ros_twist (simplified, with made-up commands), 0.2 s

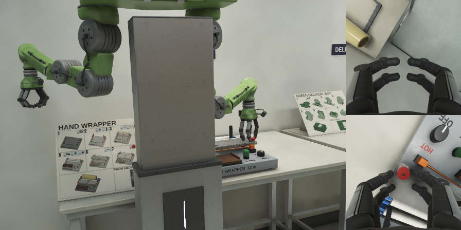R 242 -505 112, -1 -1 -100, -53 85 -1, 39, tips 18 -28 147, 18 27 147, -18 27 147, -18 -27 147. L 497 492 311, 0 0 -100, -57 82 0, 14, tips 18 15 131, 18 -15 131, -18 -15 130, -18 15 131. Base. Camera -980 281 462, 94 -30 -15, -31 -95 -4

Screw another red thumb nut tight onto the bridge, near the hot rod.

right_twist: {linear: {x: -0.026, y: 0.023, z: 0.000}, angular: {x: 0.04, y: 0.00, z: 1.92}}
right_gripper: {position: 0.040}
right_thumb: {thumb_x: 0.000, thumb_y: 0.000, thumb_z: 0.000}
right_index: {index_x: 0.000, index_y: 0.000, index_z: 0.000}
right_middle: {middle_x: 0.000, middle_y: 0.000, middle_z: 0.000}
right_ring: {ring_x: 0.000, ring_y: 0.000, ring_z: 0.000}
left_twist: {linear: {x: 0.000, y: 0.000, z: 0.000}, angular: {x: 0.00, y: 0.00, z: 0.00}}
left_gripper: {position: 0.014}
left_thumb: {thumb_x: 0.000, thumb_y: 0.000, thumb_z: 0.000}
left_index: {index_x: 0.000, index_y: 0.000, index_z: 0.000}
left_middle: {middle_x: 0.000, middle_y: 0.000, middle_z: 0.000}
left_ring: {ring_x: 0.000, ring_y: 0.000, ring_z: 0.000}
cmd_vel: {linear: {x: 0.000, y: 0.000}, angular: {z: 0.00}}
